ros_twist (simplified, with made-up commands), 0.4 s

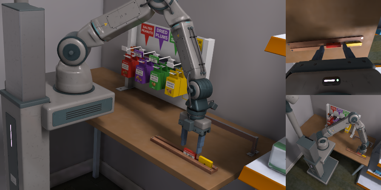R 266 -457 54, 0 0 -100, 0 -100 0, 62. Base. Camera -725 -1176 707, 66 66 -36, 73 -68 8

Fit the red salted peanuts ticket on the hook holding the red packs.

twist: {linear: {x: -0.001, y: 0.000, z: -0.052}, angular: {x: -0.01, y: 0.02, z: 0.02}}
gripper: {position: 0.062}
cmd_vel: {linear: {x: 0.000, y: 0.000}, angular: {z: 0.000}}
